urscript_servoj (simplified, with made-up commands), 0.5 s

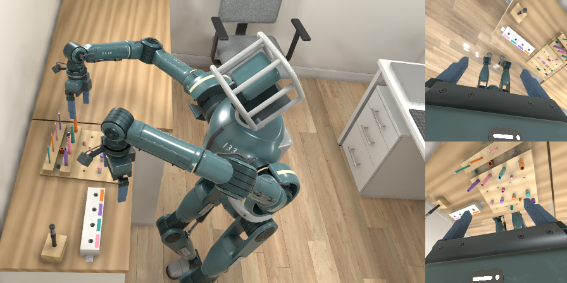R joints 75 72 -62 87 -80 98 -128, 456 -410 229, 2 28 -96, -58 -78 -24, 110. L joints 139 13 -122 64 -41 98 -139, 489 95 452, 0 0 -100, 0 -100 0, 110. Torso joints 403. Base. Camera 734 791 1428, -41 -55 -72, -89 42 19
right: servoj([1.3151, 1.2510, -1.0826, 1.5178, -1.3893, 1.7145, -2.2268])
right: rq_move(0)
left: servoj([2.4278, 0.2191, -2.1214, 1.1202, -0.7086, 1.7094, -2.4196])
left: rq_move(0)
set_torso([0.403])
set_base([0.000, 0.000, 0.0000])

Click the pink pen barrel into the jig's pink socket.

right: servoj([1.5414, 1.0804, -1.3682, 1.4788, -1.4988, 1.7114, -2.2492])
left: servoj([2.4256, 0.2240, -2.1231, 1.1351, -0.7105, 1.6980, -2.4148])
set_torso([0.408])
set_base([0.000, 0.000, -0.0001])
